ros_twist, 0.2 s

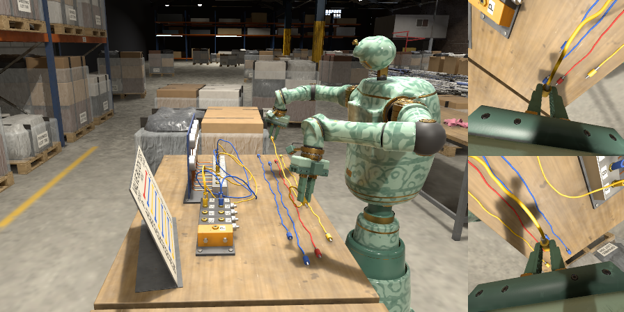R 423 -352 179, 16 -20 -97, 91 -34 22, 15. L 436 424 175, 15 19 -97, -91 -36 -21, 15. Base. Camera 688 1447 610, -4 -96 -28, -100 4 1

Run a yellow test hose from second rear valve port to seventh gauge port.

right_twist: {linear: {x: 0.167, y: 0.061, z: 0.095}, angular: {x: 0.51, y: -0.33, z: -0.34}}
right_gripper: {position: 0.000}
left_twist: {linear: {x: 0.167, y: -0.140, z: 0.073}, angular: {x: -0.49, y: -0.35, z: 0.35}}
left_gripper: {position: 0.000}
cmd_vel: {linear: {x: 0.000, y: 0.000}, angular: {z: 0.00}}
